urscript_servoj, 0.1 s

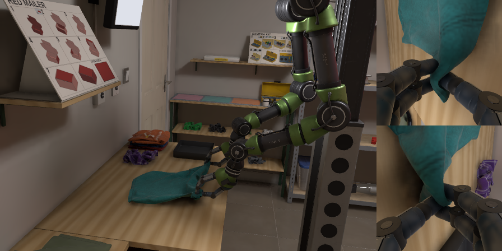R joints -23 -22 89 -7 -54 26, 396 -145 71, 81 0 -59, 59 0 81, 0, tips 0 -3 145, 12 7 148, -12 0 145. L joints -12 -24 90 -4 -52 13, 394 185 71, 81 0 -59, -59 0 -81, 0, tips 0 5 145, 12 -9 146, -12 -8 147. Torso joints 829. Base. Camera 262 1415 678, 15 -95 -27, -99 -17 4
servoj([-0.4039, -0.3876, 1.5505, -0.1138, -0.9420, 0.4591]) # right
rq_move(255) # right
set_thumb([0.000, -0.003, 0.145]) # right
set_index([0.012, 0.007, 0.148]) # right
set_middle([-0.012, 0.000, 0.145]) # right
servoj([-0.2032, -0.4207, 1.5703, -0.0623, -0.9093, 0.2346]) # left
rq_move(255) # left
set_thumb([0.000, 0.005, 0.145]) # left
set_index([0.012, -0.009, 0.146]) # left
set_middle([-0.012, -0.008, 0.147]) # left
set_torso([0.829])
set_base([0.000, 0.000, 0.0000])

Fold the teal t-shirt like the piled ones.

servoj([-0.3975, -0.3921, 1.5687, -0.1137, -0.9470, 0.4520]) # right
set_thumb([0.000, 0.019, 0.132]) # right
set_index([0.012, -0.015, 0.137]) # right
set_middle([-0.012, -0.012, 0.138]) # right
servoj([-0.2006, -0.4175, 1.5840, -0.0608, -0.9261, 0.2302]) # left
set_thumb([0.000, -0.018, 0.132]) # left
set_index([0.012, 0.006, 0.139]) # left
set_middle([-0.012, 0.011, 0.137]) # left
set_base([0.000, 0.000, 0.0001])
